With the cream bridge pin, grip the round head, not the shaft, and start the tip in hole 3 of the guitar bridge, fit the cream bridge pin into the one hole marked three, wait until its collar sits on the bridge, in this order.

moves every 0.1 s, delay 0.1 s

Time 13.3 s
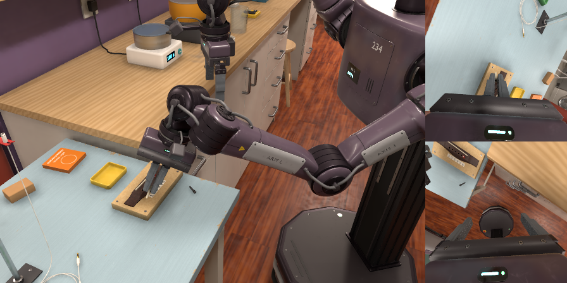C536 R501601447500600500480500598110e546525508 L465633390460590485409459501006e562624398

L497501513513488498500
L498500513513488498500
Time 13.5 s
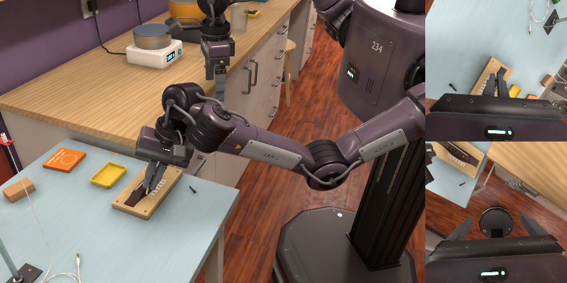C536 R501601447500600500480500598110e546525508 L464633394462592491409461488006e561623401

L498501512513488497500
L498502512513488497500
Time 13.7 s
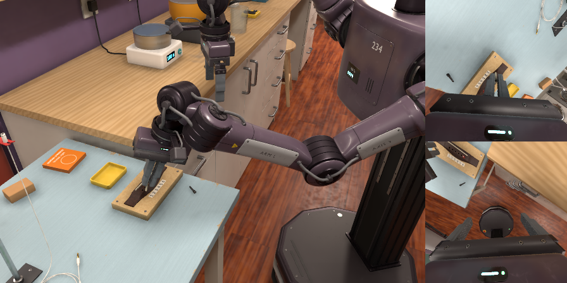C536 R501601447500600500480500598110e546525508 L463634396464593497410465476006e560622403

L498501512513488498500
L499502511513488498500
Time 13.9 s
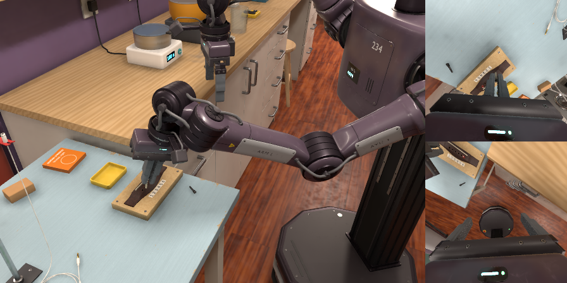C536 R501601447500600500480500598110e546525508 L462634400467594505412472461006e559620406

L499502510513488498500
L499503509513488498500
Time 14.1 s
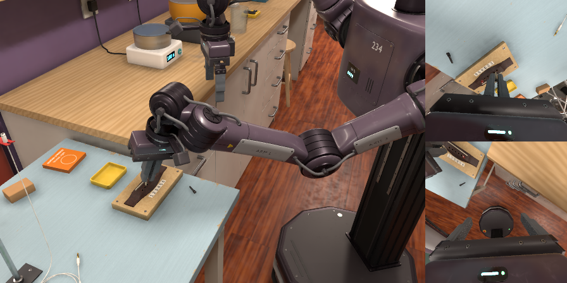C536 R501601447500600500480500598110e546525508 L462635401468594510415476453006e559620407

L500503508513488497500
L500504507513489497500
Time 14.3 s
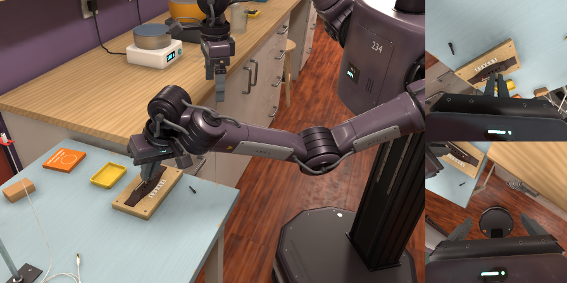C536 R501601447500600500480500598110e546525508 L461636404468593518421485440006e559620410

L500504505509492499500
L500504503504496500500
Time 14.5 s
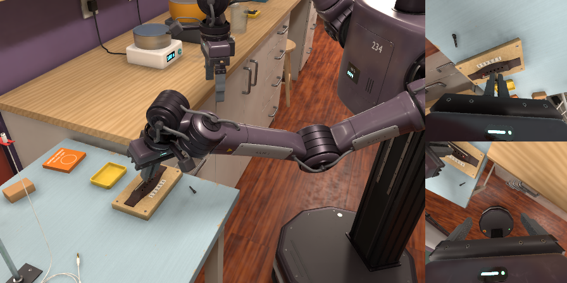C536 R501601447500600500480500598110e546525508 L461637405469592523425491435006e559619410

L501502502501499500500
hold
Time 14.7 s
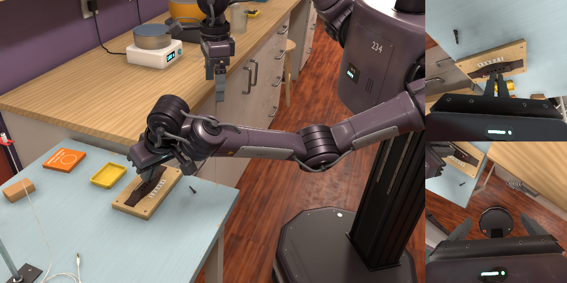C536 R501601447500600500480500598110e546525508 L461638406468591526427494432006e559620411

hold
hold
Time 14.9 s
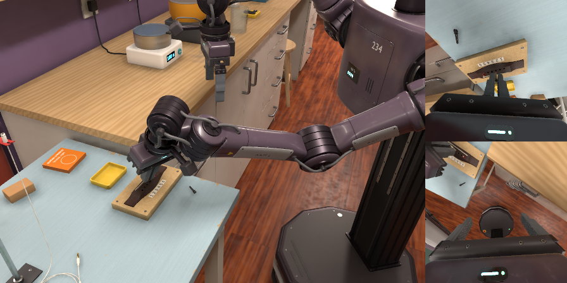C536 R501601447500600500480500598110e546525508 L461638406468591526427494432006e559620411

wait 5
L502499499
L503499498
L503500498
